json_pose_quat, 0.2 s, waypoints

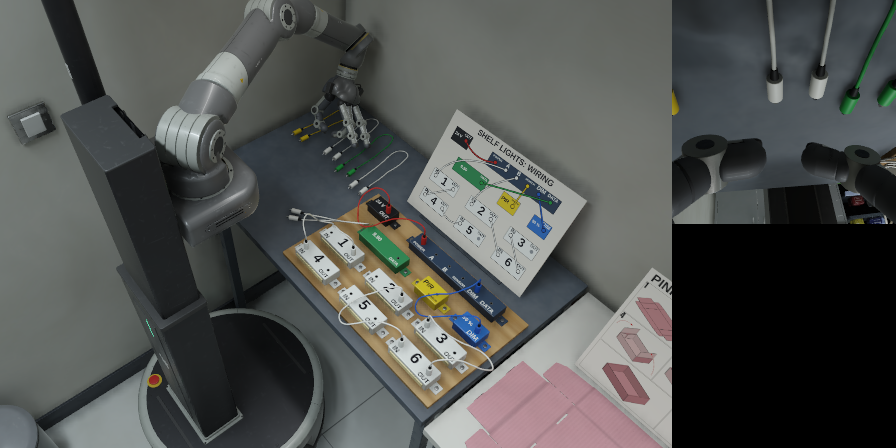R 566 189 890, -53 -21 -82, 15 -98 15, 22, tips 0 -24 158, 30 124 157, 0 22 160, -30 125 157. Base. Camera -321 -952 2187, 40 50 -76, 78 -63 0
{"arm": {"position": [0.566, 0.189, 0.890], "rotation": [0.095, 0.953, 0.048, -0.285], "gripper": 0.022, "thumb": [0.000, -0.024, 0.158], "index": [0.030, 0.124, 0.157], "middle": [0.000, 0.022, 0.160], "ring": [-0.030, 0.125, 0.157]}, "base": [0.000, 0.000, 0.000]}

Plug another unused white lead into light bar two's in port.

{"arm": {"position": [0.567, 0.194, 0.875], "rotation": [0.091, 0.952, 0.077, -0.283], "middle": [0.000, 0.021, 0.160]}}
